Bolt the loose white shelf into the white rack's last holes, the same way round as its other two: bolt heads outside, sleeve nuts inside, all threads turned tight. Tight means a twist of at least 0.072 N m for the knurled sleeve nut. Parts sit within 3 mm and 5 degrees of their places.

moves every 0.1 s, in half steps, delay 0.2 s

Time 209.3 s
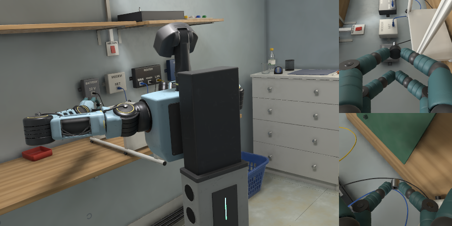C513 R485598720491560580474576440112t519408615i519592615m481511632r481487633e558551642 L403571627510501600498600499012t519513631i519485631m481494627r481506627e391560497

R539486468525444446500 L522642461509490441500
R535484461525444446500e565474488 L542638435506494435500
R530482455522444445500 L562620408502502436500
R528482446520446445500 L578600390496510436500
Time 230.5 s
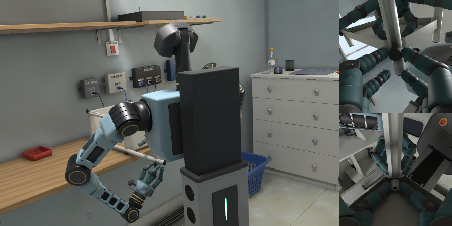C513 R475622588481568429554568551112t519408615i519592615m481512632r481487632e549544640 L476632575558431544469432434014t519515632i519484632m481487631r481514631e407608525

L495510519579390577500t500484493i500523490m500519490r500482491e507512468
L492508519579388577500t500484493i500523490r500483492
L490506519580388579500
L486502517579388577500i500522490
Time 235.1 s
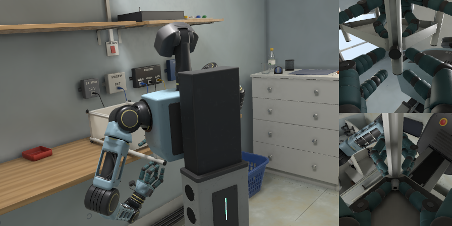C513 R475622588481568429554568551112t519408615i519592615m481512632r481487632e549544640 L475631574556429542437430465026t519521631i519479631m481480631r481520631e432621494

L480488501421610423500
L481490505421612423500e456488528
L481494508420612421500
L482496512421612423500
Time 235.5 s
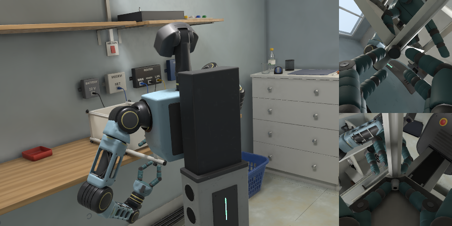C513 R475622588481568429554568551112t519408615i519592615m481512632r481487632e549544640 L472629574551425542414456526026t519521631i519479631m481480631r481521631e426619497

L484500515420612421500
L488502517421612423500
L492506519421612423500
L495508519421612423500
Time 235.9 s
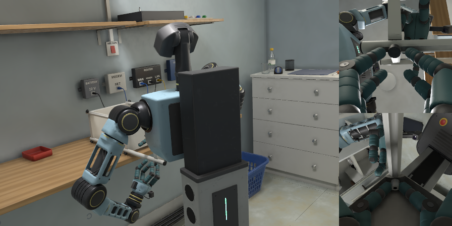C513 R475622588481568429554568551112t519408615i519592615m481512632r481487632e549544640 L469629576546424546441512580026t519521631i519479631m481480631r481521631e421618501

L500512518419612424500
L503514516418612422500e471486531
L507514515418612422500e473486533
L510514512420610421500e474486534
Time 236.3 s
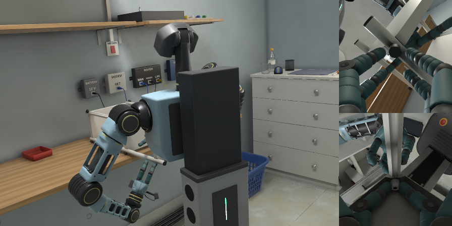C513 R475622588481568429554568551112t519408615i519592615m481512632r481487632e549544640 L468630579544426551507560580026t519521631i519479631m481480631r481521631e417616505

L513516510421610423500
L517514504421612423500
L518514500421612423500
L520512496421612423500
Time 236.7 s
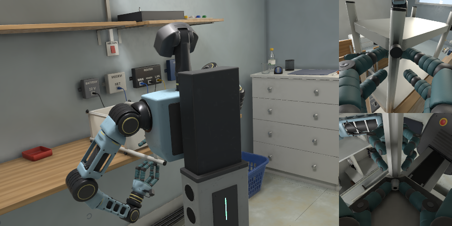C513 R475622588481568429554568551112t519408615i519592615m481512632r481487632e549544640 L470633581546431556568568527026t519521631i519479631m481480631r481521631e413614510

L522508492421612423500
L522506489419612424500
L520502486419612424500
L517500483419612424500
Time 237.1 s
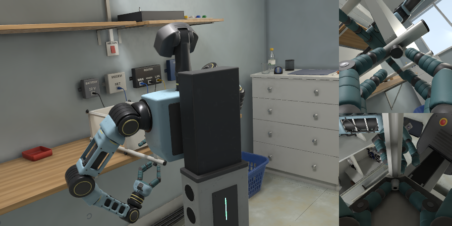C513 R475622588481568429554568551112t519408615i519592615m481512632r481487632e549544640 L473635581553435554582524449026t519521631i519479631m481480631r481521631e411612515

L515496480420612421500e486486540
L511492478420612421500e489486543
L508490481420612421500e489486543
L503484482421612423500e490486542
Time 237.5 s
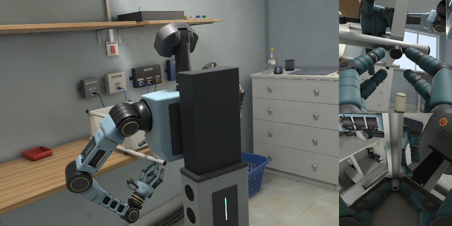C513 R475622588481568429554568551112t519408615i519592615m481512632r481487632e549544640 L476635578557435550545473415026t519521631i519479631m481480631r481521631e408610521

L503482485425606427500e493486539
L501486489443578446500
L502492493466546468500
hold
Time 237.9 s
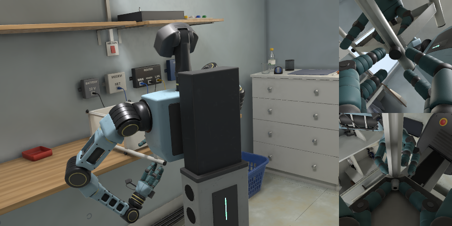C513 R475622588481568429554568551112t519408615i519592615m481512632r481487632e549544640 L476632575558431544471432433026t519521631i519479631m481480631r481521631e407608526

hold
hold
hold
L500500500t500495500i500506500m500505500r500495500
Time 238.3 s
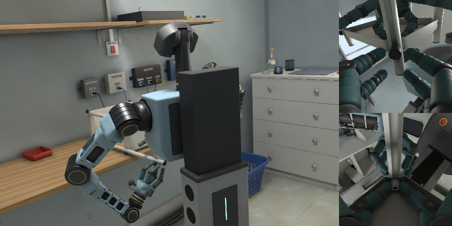C513 R475622588481568429554568551112t519408615i519592615m481512632r481487632e549544640 L476632575557431544461430440026t519521631i519479631m481480631r481521631e407608527

L499500498
Lt500495500i500506500m500505500r500495500
L500500500505496503500t500495500i500506500m500505500r500495500
L503504503525468524500t500499499i500502499m500501499r500498499
L505508509548436546500t500495498i500510496m500508497r500491497
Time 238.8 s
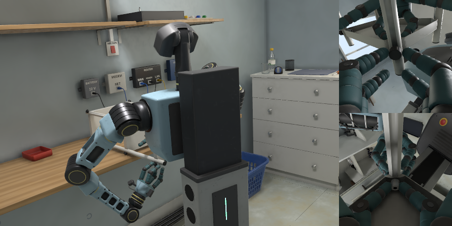C513 R475622588481568429554568551112t519408615i519592615m481512632r481487632e549544640 L476632575557431544461430440016t519516631i519484632m481484631r481516631e407608527

L503510513566408565500t500490495i500517492m500514493r500485493
L501510517575394573500t500486494i500522490m500519491r500481491
L497510518578390576500i500521490
L492508519579388577500t500486495i500522490m500513494r500488494
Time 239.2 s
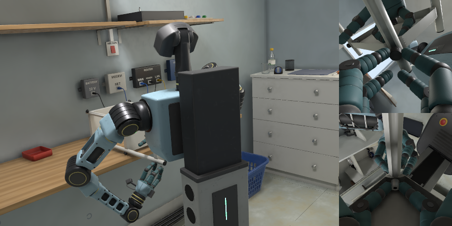C513 R475622588481568429554568551112t519408615i519592615m481512632r481487632e549544640 L476633576558433546499443418012t519514630i519486631m481493628r481506628e408609523

L490506519580388579500i500521490e510512468
L486502517580388579500t499486494
L484500515580388579500
L482496512579388577500
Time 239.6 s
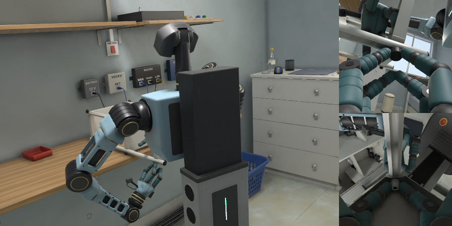C513 R475622588481568429554568551112t519408615i519592615m481512632r481487632e549544640 L475634580556435552563492423011t519514630i519487630m481494627r481506628e409611517

L482492510579388577500
L481490505579388577500
L481488502579388577500
L483486498580388579500e518512472
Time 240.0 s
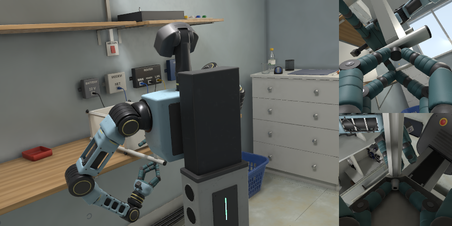C513 R475622587481568429554568551112t519408615i519592615m481512632r481487632e549544640 L472633581550433555584552487011t519514630i519487630m481495627r481506628e412613512

L485484494581386576500e518512475
L488484489582386578500
L493484485582388578500
L496484483580388579500
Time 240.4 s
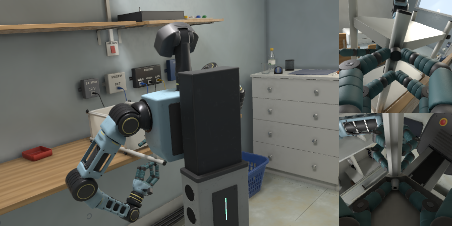C513 R475623588481568429554568551112t519408615i519592615m481512632r481487632e549544640 L469631581545429554544570556011t518514630i519487631m481495627r481506628e415615508

L501486479579388577500
L505488478581388576500
L508490478581388576500
L513494479582388578500
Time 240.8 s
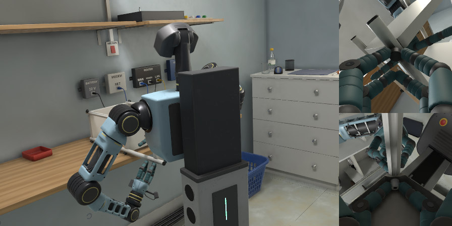C513 R475623588481568429554568550112t519408615i519592615m481512632r481487632e549544640 L469629578545425549474541587011t518514630i519487630m481495627r481506628e419617503

L516496479582388578500e529510476
L519500482582388578500e531510477
L521504485581388576500e532510479
L522506489581388576500
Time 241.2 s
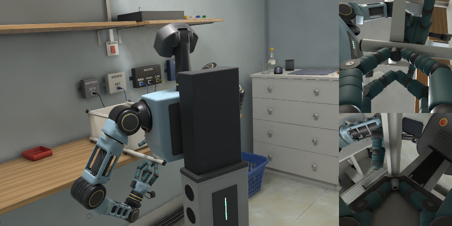C513 R475623588481568429554568550112t519408615i519592615m481512632r481487632e549544640 L471628575549424543422485561011t518514630i519487631m481495627r481506628e423619499

L522510492581388576500
L522512495580388579500
L521514501580388579500
L517514504576394574500
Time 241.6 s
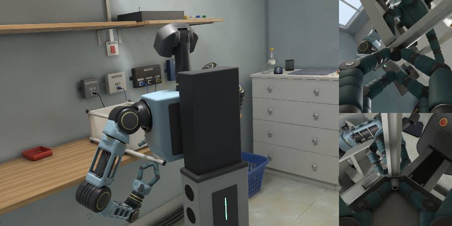C513 R475623588481568429554568550112t519408615i519592615m481512632r481487632e549544640 L474630574554426541421439493011t518514630i519487631m481495627r481506628e429620495

L512512505557422554500
L508508504534454532500
L506504501514480514500
hold
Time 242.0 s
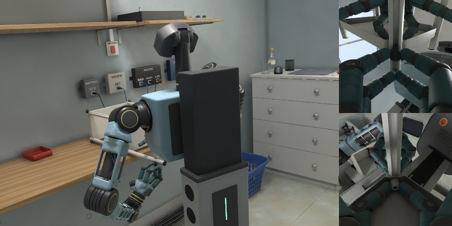C513 R475623588481568429554568551112t519408615i519592615m481512632r481487632e549544640 L476631575557430543457430443011t518514630i519487631m481495627r481506628e436622492

hold
hold
Lt500490496i499516493m500509495r500490495
Lt500496499i500506498m500503499r500497499
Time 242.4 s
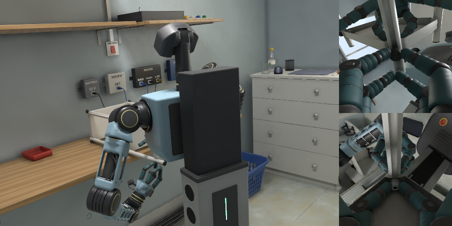C513 R475623588481568429554568551112t519408615i519592615m481512632r481487632e549544640 L476632575557430543463431438011t518514630i519487631m481494627r481506628e436622492

Lt500501500i500499500m500499500r500501500
Lt500503500i500497500m500497500r500503500
Lt500505500i500495500m500495500r500505500
Lt500506500i500494500m500491502r500509502
Lm500490502r500510502
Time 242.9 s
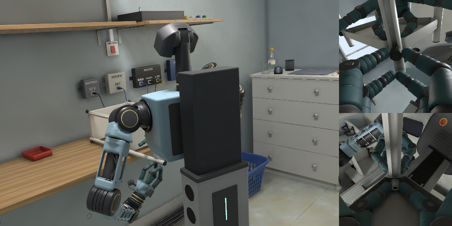C513 R475623588481568429554568551112t519408615i519592615m481512632r481487632e549544640 L476632575557430543462431439017t519517630i519484631m481491628r481509628e436622492

Lt500501500i500498500m500491502r500509502
L499498498496506495500m500494502
L495496494477532478500r500504501
L490492490453564456500m500498501e463490512
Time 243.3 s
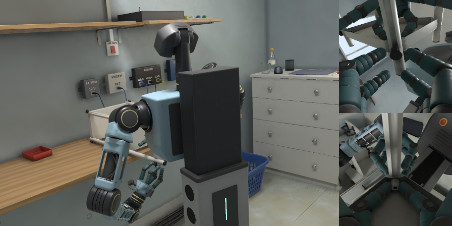C513 R475622588481568429554568551112t519408615i519592615m481512632r481487632e549544640 L476632575557430543462431439025t519521631i519479631m481482630r481518630e436622492

L487490490435592437500e453488518
L484486493425606427500m500499500e449486523
L482486497422610424500e453488525
L482488500419612424500
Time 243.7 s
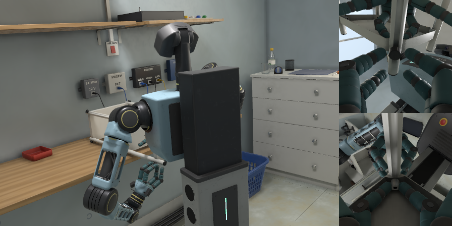C513 R475623588481568429554568551112t519408615i519592615m481512632r481487632e549544640 L474631574555428542432432472025t519520630i519479631m481480631r481520631e430621495

L481490505419612424500
L482492510421612423500
L482496512421612423500
L484498515421612423500
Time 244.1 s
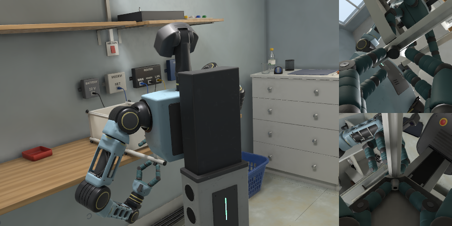C513 R475622588481568429554568551112t519408615i519592615m481512632r481487632e549544640 L471629574550424542416468543025t519520630i519479631m481479631r481520631e424619498

L488502517419612424500
L492506519419612424500
L495510519419612424500e469486531
L500512518421612423500
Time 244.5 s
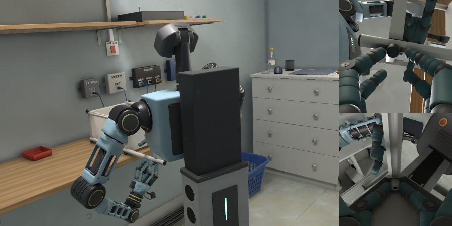C513 R475622588481568429554568551112t519408615i519592615m481512632r481487632e549544640 L469629577545424547455526586025t519520630i519479631m481479631r481520631e420617502

L501514517420612421500
L507514515418612422500
L510516512419612424500
L515516509419612424500
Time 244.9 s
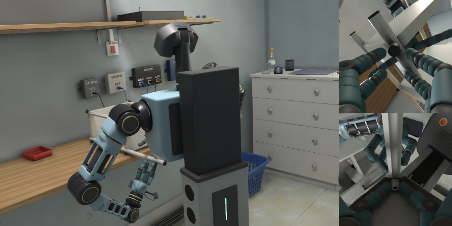C513 R475622588481568429554568551112t519408615i519592615m481512632r481487632e549544640 L468631580544428553533568565025t519520630i519479631m481479631r481520631e416615507

L518514506421612423500
L520514502421612423500
L520510496421612423500e479486538
L521510494419612424500
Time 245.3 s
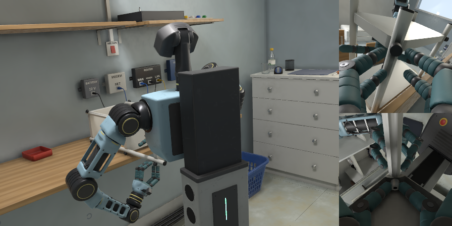C513 R475622588481568429554568551112t519408615i519592615m481512632r481487632e549544640 L471633582549432555581558500025t519520630i519479631m481479631r481520631e413614511

L521506488419612424500
L519504485419612424500
L517498483419612424500
L515496480419612424500
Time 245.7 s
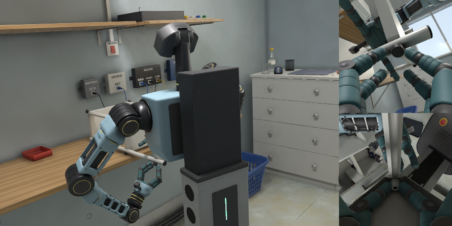C513 R475622588481568429554568551112t519408615i519592615m481512632r481487632e549544640 L474635580554435553579517442025t519520630i519479631m481479631r481520631e410612517

L512492480421612423500
L508490478420612421500e490486542
L505486481420612421500
L502482483424608426500
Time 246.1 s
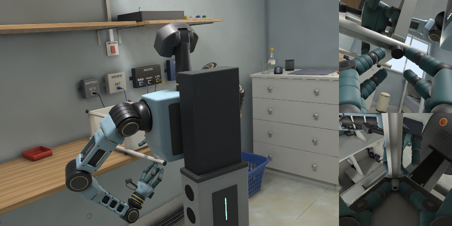C513 R475622588481568429554568551112t519408615i519592615m481512632r481487632e549544640 L476634577558434548520455413025t519520630i519479631m481479631r481520631e408610522

L501486489444580448500
L501490494467548470500
hold
L502498499496506495500
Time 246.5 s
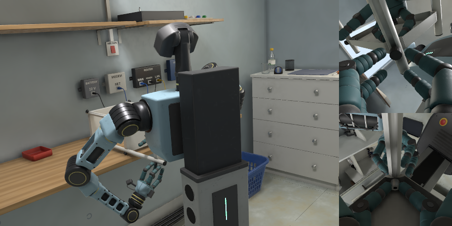C513 R475622588481568429554568551112t519408615i519592615m481512632r481487632e549544640 L476632575558431543464431437025t519520630i519479631m481479631r481520631e407608527

hold
hold
L502500499t500496500i500505500m500505500r500496500
L503500497500498500500t500491500
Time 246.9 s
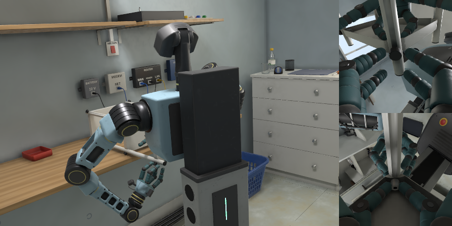C513 R475622588481568429554568551112t519408615i519592615m481512632r481487632e549544640 L476632575557430543461431440025t519520630i519479631m481479631r481520631e407608527

Lt500496500i500505500m500505500r500496500
L502502499503494503500t500496500i500505500m500505500r500496500
L503506503522466523500t500502500i500502500m500505500r500496500
L505510509545434546500i500500499r500496500
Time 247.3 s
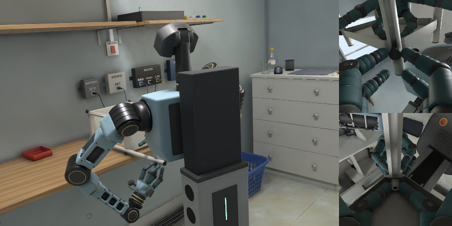C513 R475622588481568429554568551112t519408615i519592615m481512632r481487632e549544640 L476632575557430544461431439015t519515631i519484631m481485631r481516631e407608527

L504512515566408565500t500497499i500505498m500503499r500497499
L501512517574396574500t500491497i500513495m500510495r500490496
L497510518577390579500t500485495i500521491m500518491r500483492e507510468
L492508519577388579500t500485494i500522490m500518491r500482491
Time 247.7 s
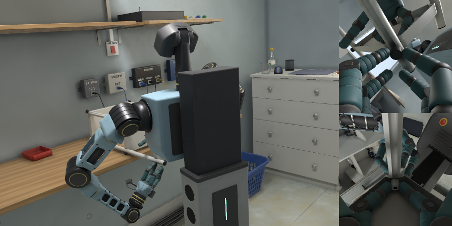C513 R475622588481568429554568551112t519408615i519592615m481512632r481487632e549544640 L476633577557433547508447415013t519515631i519486630m481490630r481511630e408610523

L490506519580388579500t500485494
L486502517580388579500
L484500515579388580500
L482496512577388579500
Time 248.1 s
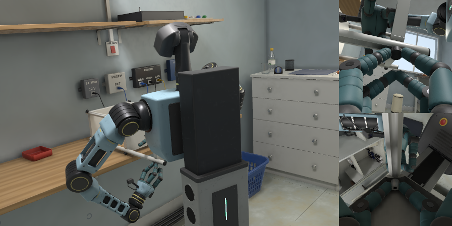C513 R475622588481568429554568551112t519408615i519592615m481511632r481487632e549544640 L475634580555435552569499428011t519515631i519487630m481495627r481506628e410611518

L481492508577388579500
L481490505580388579500
L481488502580388579500e516512472
L483486498580388579500e517512473
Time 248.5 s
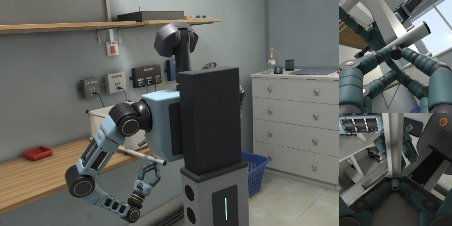C513 R475622587481568429554568551112t519408615i519592615m481511632r481487632e549544640 L472633581549433556582557497011t519514631i519487630m481495627r481506628e412613512

L485484494579388577500e517510473
L487484490579388577500
L491482486580388579500
L496484483580388579500
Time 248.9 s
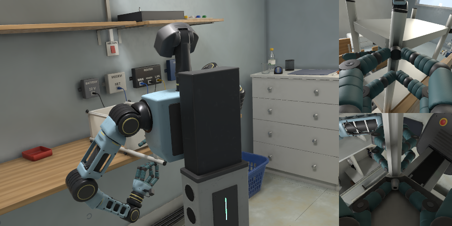C513 R475623588481568429554568551112t519408615i519592615m481511632r481487632e549544640 L469631581545429554544570556011t519514630i519487631m481495627r481506628e415615507

L501486479580388579500i501522489
L505488478580388579500
L509490477580388579500
L513494479580388579500e529510476
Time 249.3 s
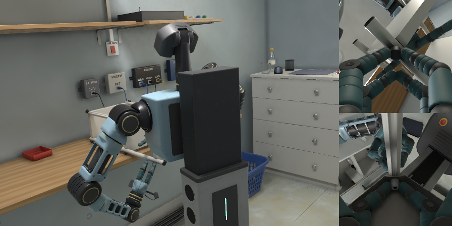C513 R475623588481568429554568551112t519408615i519592615m481511632r481487632e549544640 L469629578545425549474542587011t519514630i519487631m481495627r481506628e418617503

L518498480580388579500e531510477
L519502482580388579500e532512479
L521506485582388578500e535512476
L522508489580388579500e538514477
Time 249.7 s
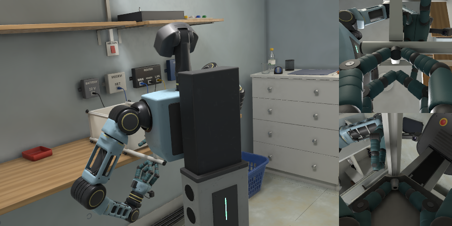C513 R475623588481568429554568550112t519408615i519592615m481511632r481487632e549544640 L471628575548424544422485560011t519514631i519487631m481495627r481506628e423618498

L522510492580390579500e541514477
L522512498579390577500e543512477
L521514501580390579500e548512479
L518516503576394574500e547512482
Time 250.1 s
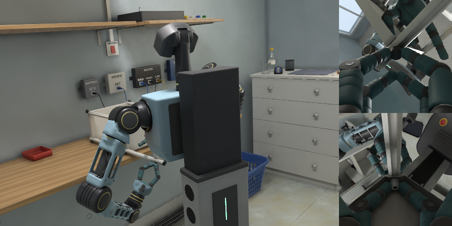C513 R475623588481568429554568551112t519408615i519592615m481511632r481487632e549544640 L474630574554427542421439493011t519514630i519487631m481495627r481506628e429620495

L513512503557420557500
hold
hold
Lt499486494i501523489
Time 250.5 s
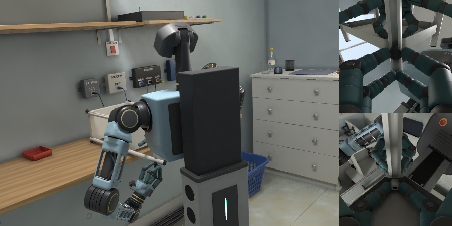C513 R475623588481568429554568551112t519408615i519592615m481511632r481487632e549544640 L476632575557430544460430441011t519514630i519487631m481495627r481506628e435622492

Li501523489
Li501523489
Lt500489496i501517492m500509495r500490495
Lt500496499i500506498m500503499r500497499
